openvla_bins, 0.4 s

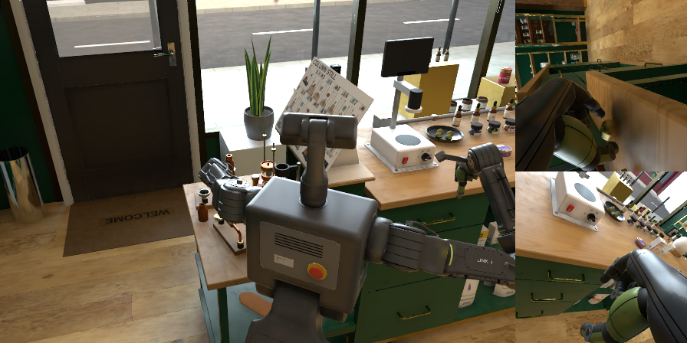R 613 45 1377, 6 77 64, 26 -63 73, 40, tips 15 9 124, 15 85 125, 6 43 74, -10 40 66, -22 40 60. L 220 274 1619, 23 24 94, -95 -15 27, 23, tips 15 -21 124, 15 -73 126, 6 -43 75, -10 -40 66, -22 -39 60. Base. Camera 1074, -1 -86 -50

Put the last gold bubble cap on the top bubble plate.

128 128 128 128 128 128 108 128 128 128 128 128 128 128 128 128 128 128 128 128 128 128 128 130 130 130 131 129 47 128 124 128 128 133 127 128 128 128 128 128 128 128 128 128 128 128 128
